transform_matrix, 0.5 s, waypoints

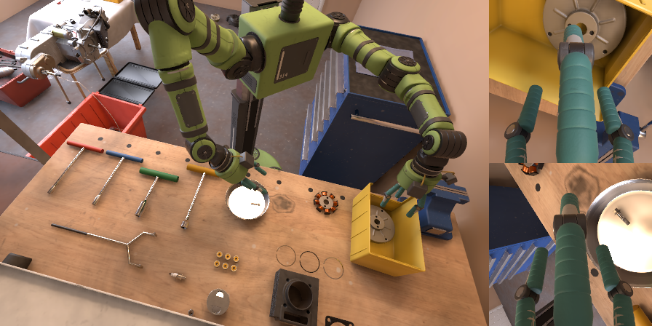R 391 -303 142, 40 59 -70, 52 -78 -36, 60. L 658 20 150, 23 -8 -97, -97 4 -23, 68. Camera 629 -560 760, -43 35 -83, 53 85 8
right matrix: 0.756 0.517 0.401 0.391 0.222 -0.779 0.587 -0.303 0.616 -0.355 -0.704 0.142; gripper: 0.060
left matrix: -0.058 -0.972 0.229 0.658 -0.996 0.042 -0.077 0.020 0.065 -0.233 -0.970 0.150; gripper: 0.068

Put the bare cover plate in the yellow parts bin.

right matrix: 0.758 0.516 0.399 0.391 0.222 -0.779 0.587 -0.303 0.614 -0.356 -0.705 0.142
left matrix: -0.059 -0.972 0.226 0.587 -0.996 0.043 -0.076 0.043 0.064 -0.230 -0.971 0.215
